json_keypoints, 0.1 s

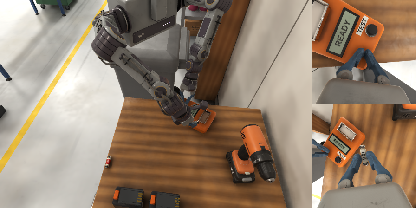R 504 -170 128, 19 49 -85, 93 -37 0, 11. L 370 -60 49, 23 -45 -86, -89 -46 0, 0. Base. Camera 758 -572 791, -49 41 -77, 65 76 -1
{"right": {"points": [480.7, -228.9, 230.4, 489.3, -164.4, 128.3, 518.5, -176.0, 128.3]}, "left": {"points": [342.1, -6.8, 152.6, 361.0, -64.9, 48.8, 378.7, -55.7, 48.8]}, "base": [0.0, 0.0, 0.000]}

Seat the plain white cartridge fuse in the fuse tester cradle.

{"right": {"points": [487.2, -188.5, 225.4, 488.2, -124.6, 123.3, 508.1, -128.2, 123.3]}, "left": {"points": [342.1, -7.2, 148.0, 360.9, -64.9, 44.1, 378.7, -55.7, 44.1]}, "base": [-0.1, 0.0, 0.000]}
